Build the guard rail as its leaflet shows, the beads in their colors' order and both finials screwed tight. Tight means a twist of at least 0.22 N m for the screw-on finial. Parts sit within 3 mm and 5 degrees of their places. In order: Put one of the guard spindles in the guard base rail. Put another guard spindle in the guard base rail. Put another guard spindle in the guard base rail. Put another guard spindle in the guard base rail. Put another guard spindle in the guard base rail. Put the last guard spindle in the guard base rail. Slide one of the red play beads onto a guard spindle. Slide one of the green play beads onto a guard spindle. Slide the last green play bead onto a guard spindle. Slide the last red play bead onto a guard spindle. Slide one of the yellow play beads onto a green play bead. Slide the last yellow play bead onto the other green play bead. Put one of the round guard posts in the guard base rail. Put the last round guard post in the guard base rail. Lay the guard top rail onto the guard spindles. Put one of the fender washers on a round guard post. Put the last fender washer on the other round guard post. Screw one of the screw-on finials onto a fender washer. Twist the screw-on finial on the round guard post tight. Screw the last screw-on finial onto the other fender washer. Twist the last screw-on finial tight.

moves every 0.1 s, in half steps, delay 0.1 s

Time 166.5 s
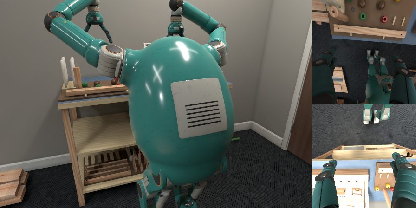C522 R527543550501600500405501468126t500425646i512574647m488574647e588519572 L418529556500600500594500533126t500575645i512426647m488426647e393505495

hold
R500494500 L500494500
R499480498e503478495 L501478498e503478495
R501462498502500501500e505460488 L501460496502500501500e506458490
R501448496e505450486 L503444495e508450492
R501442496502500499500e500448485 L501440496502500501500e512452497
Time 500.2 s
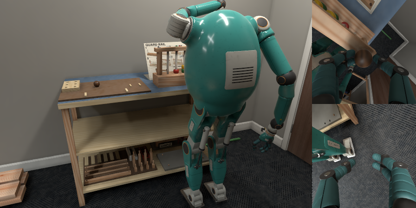C522 R671708556478595524598521507039t500471645i512528647m488528647e677579534 L611538652500600501542499591041t500530645i512472646m488471647e544496621

L500500500498380501500i500499501
L498500501498382501500
L500502500500382500500e498494501
L500500500500380500500
L500498500500378500500
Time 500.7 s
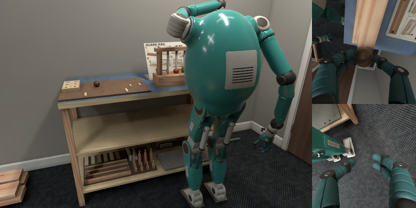C522 R671708556478595524598521507039t500471645i512528647m488528647e677579534 L611538652500600501437500578042t500530645i512470647m488471647e544494621

L500498500500380500500
L500500500500380500500e499490498
L500500500500380500500
L500498500499380498500
L500500500499380498500
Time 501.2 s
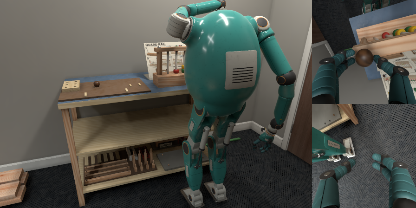C522 R671708556478595524598521507039t500471645i512528647m488528647e677579534 L611538652500600501403500477042t500530646i512470647m488471647e544493621

L500500500498380501500e499490498
L500500500498382501500
L500500500500380500500
L499500498500380500500e497488497
L500500500500380500500
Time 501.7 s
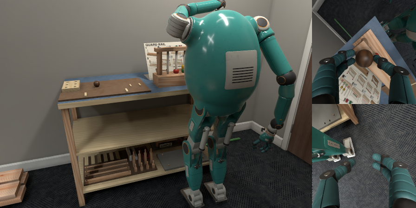C522 R671708556478595524598521507039t500471645i512528647m488528647e677579534 L610538651500600500478500402042t500530646i512470647m488471647e543490620

L500498500500380500500
L500500500500380500500
L500500500500380500500e497484495
L500500500500380500500
L500500500500380500500
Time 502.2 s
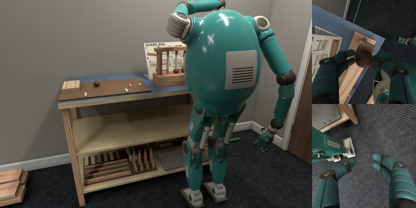C522 R671708556478595524598521507039t500471645i512528647m488528647e677579534 L611537651500600501585500447042t500530646i512470647m488471647e543487619

L500500500500380500500
L498500501500388500500t500496500i500505500m500505500e499484496
L498500501500426500500t500495500i500506500m500506500
L500500500500468500500t500495500m500506500
Lt500501500i500506500m500503500
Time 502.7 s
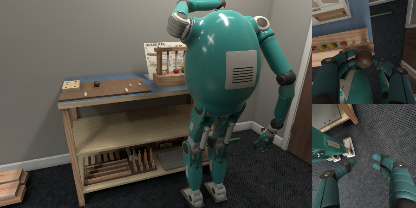C522 R671708556478595524598521507039t500471645i512528647m488528647e677579534 L610537651500600501599500511036t500528646i512475647m488475647e543484619

L500500500500498500500t500498499i500502499m500503499
Lt500493498i500505498m500506498
Lt500487496i500508497m500510497
L502500499500508500500t500485496i500510497m500511497
L500498500500550500500
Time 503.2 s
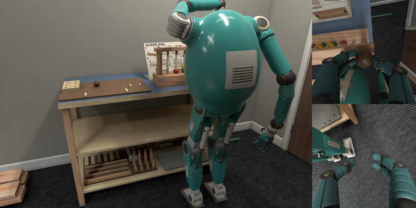C522 R671708556478595524598521507039t500471645i512528647m488528647e677579534 L610538651500600501600500510034t500527645i512476646m488476647e543485619

L500498500500594500500m500511497
L500500500500616500500
L500498500500620500500e501510502
L500498500500620500500
L500500500500620500500
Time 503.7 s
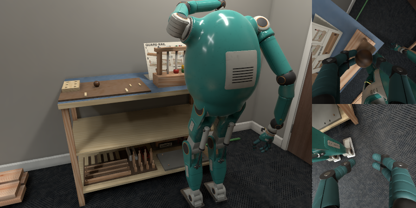C522 R671708556478594524598521507039t500471645i512528647m488528647e677579534 L610538651500600501562501422033t500526645i512476646m488476647e543488620

L500500500498620501500e502508501
L500498500500620500500
L500498500500620500500
L500500500500620500500
L501500502501620502500e502506499
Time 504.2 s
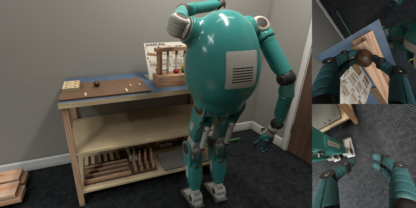C522 R671708556478595524598521507039t500471645i512528647m488528647e677579534 L610538651500600501447501415033t500526645i512477646m488476647e543491620

L500498500501620502500
L500498500500620500500
L501500502500620500500
L501500502500622500500e502502499
L500498500500620500500
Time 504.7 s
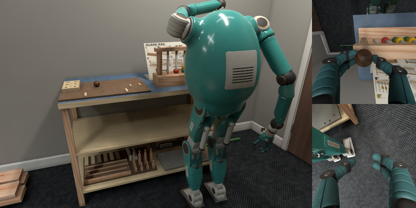C522 R671708556478595524598521507039t500471645i512528647m488528647e677579534 L610538651500600501400500500033t500527645i512477646m488476647e544493621

L500498500501620502500
L500500500501620502500
L500500500500620500500
L500500500500620500500e501500502
L500500500501620502500
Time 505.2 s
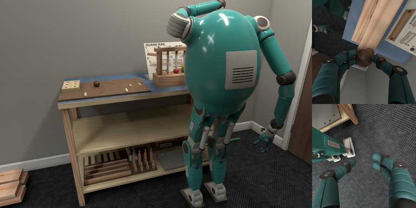C522 R671708556478595524598521507039t500471645i512528647m488528647e677579534 L610538651500600501456499590033t500527645i512477646m488476647e543495621

L502498499501620502500
L500498500500620500500
L500500500500620500500
L500500500500620500500e500498500
L500498500500614500500t500490497i500507498m500508498
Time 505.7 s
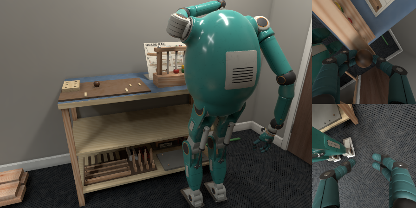C522 R671708556478595524598521507039t500471645i512528647m488528647e677579534 L610538651500600501561499579033t500526645i512477646m488476647e544496621

L500498500500576500500t500497499i500502499m500503499
L500500500500532500500t500501500i500499500m500499500
Lt500502500i500498500m500498500
L500500500500502500500t500503500i500497500m500497500
Li500497500m500497500
